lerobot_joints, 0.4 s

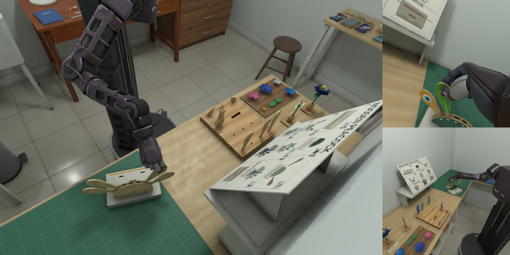R joints -39 43 45 100 23 -49 57, 277 -617 141, 27 -12 -95, 39 -89 23, 0, tips 13 34 103, 20 45 105, 5 44 105, -9 36 47, -18 35 43. Torso joints 792. Base. Camera 370 -958 791, -2 63 -78, 99 13 8
{"j1.pos": -39.0, "j2.pos": 42.5, "j3.pos": 45.3, "j4.pos": 99.8, "j5.pos": 22.9, "j6.pos": -49.4, "j7.pos": 56.8, "grip.pos": 0, "thumb_x.pos": 12.8, "thumb_y.pos": 34.4, "thumb_z.pos": 103.5, "index_x.pos": 20.3, "index_y.pos": 44.7, "index_z.pos": 104.9, "middle_x.pos": 4.9, "middle_y.pos": 43.9, "middle_z.pos": 105.0, "ring_x.pos": -9.0, "ring_y.pos": 35.7, "ring_z.pos": 46.8, "little_x.pos": -18.4, "little_y.pos": 35.0, "little_z.pos": 43.1, "t1.pos": 792.4, "forward.pos": 0.0, "left.pos": 0.0, "turn_left.pos": 0.0}

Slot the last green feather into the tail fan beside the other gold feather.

{"j1.pos": -39.0, "j2.pos": 42.4, "j3.pos": 45.1, "j4.pos": 99.0, "j5.pos": 23.0, "j6.pos": -48.5, "j7.pos": 56.5, "grip.pos": 0, "thumb_x.pos": 15.9, "thumb_y.pos": 70.5, "thumb_z.pos": 79.4, "index_x.pos": 15.0, "index_y.pos": 23.6, "index_z.pos": 92.8, "middle_x.pos": 3.3, "middle_y.pos": 22.6, "middle_z.pos": 90.2, "ring_x.pos": -9.1, "ring_y.pos": 36.0, "ring_z.pos": 46.5, "little_x.pos": -17.9, "little_y.pos": 34.5, "little_z.pos": 43.4, "t1.pos": 792.3, "forward.pos": 0.1, "left.pos": 0.0, "turn_left.pos": 0.0}
